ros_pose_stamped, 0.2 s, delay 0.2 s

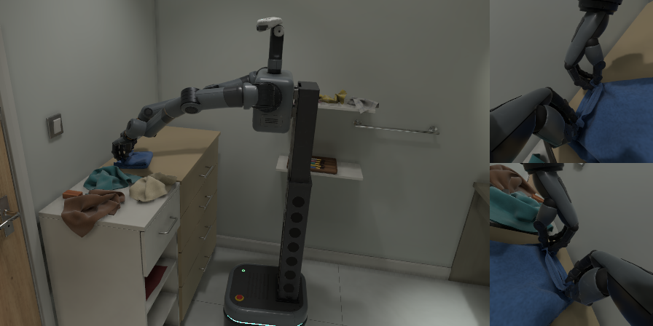R 778 -64 998, 6 4 -100, 78 63 7, 0, tips 16 44 123, 25 62 124, 6 60 125, -13 56 121. L 764 50 1000, 7 -3 -100, -89 45 -7, 0, tips 18 -44 121, 25 -59 124, 6 -58 124, -13 -54 120. Base. Camera 37 1776 1735, 6 -92 -38, -99 -9 5
right_pose: {position: {x: 0.7776, y: -0.0637, z: 0.9985}, orientation: {x: 0.431, y: 0.902, z: 0.029, w: 0.017}}
right_gripper: {position: 0.0000}
right_thumb: {thumb_x: 0.0163, thumb_y: 0.0445, thumb_z: 0.1229}
right_index: {index_x: 0.0249, index_y: 0.0620, index_z: 0.1237}
right_middle: {middle_x: 0.0056, middle_y: 0.0598, middle_z: 0.1252}
right_ring: {ring_x: -0.0134, ring_y: 0.0558, ring_z: 0.1209}
left_pose: {position: {x: 0.7641, y: 0.0498, z: 0.9999}, orientation: {x: -0.525, y: 0.850, z: -0.030, w: 0.020}}
left_gripper: {position: 0.0000}
left_thumb: {thumb_x: 0.0181, thumb_y: -0.0435, thumb_z: 0.1206}
left_index: {index_x: 0.0246, index_y: -0.0591, index_z: 0.1242}
left_middle: {middle_x: 0.0056, middle_y: -0.0582, middle_z: 0.1244}
left_ring: {ring_x: -0.0132, ring_y: -0.0540, ring_z: 0.1205}
base: {forward: 0.0000, left: 0.0000, turn_left: 0.000}

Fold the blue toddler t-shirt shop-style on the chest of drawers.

right_pose: {position: {x: 0.7807, y: -0.0638, z: 1.0001}, orientation: {x: 0.430, y: 0.901, z: 0.046, w: 0.041}}
right_gripper: {position: 0.0389}
right_thumb: {thumb_x: 0.0169, thumb_y: 0.0184, thumb_z: 0.1234}
right_index: {index_x: 0.0259, index_y: 0.0733, index_z: 0.1246}
right_middle: {middle_x: 0.0056, middle_y: 0.0737, middle_z: 0.1248}
right_ring: {ring_x: -0.0147, ring_y: 0.0730, ring_z: 0.1209}
left_pose: {position: {x: 0.7660, y: 0.0502, z: 1.0015}, orientation: {x: -0.524, y: 0.849, z: -0.042, w: 0.048}}
left_gripper: {position: 0.0378}
left_thumb: {thumb_x: 0.0170, thumb_y: -0.0200, thumb_z: 0.1238}
left_index: {index_x: 0.0256, index_y: -0.0732, index_z: 0.1245}
left_middle: {middle_x: 0.0056, middle_y: -0.0728, middle_z: 0.1247}
left_ring: {ring_x: -0.0153, ring_y: -0.0718, ring_z: 0.1207}
base: {forward: -0.0002, left: 0.0000, turn_left: 0.000}
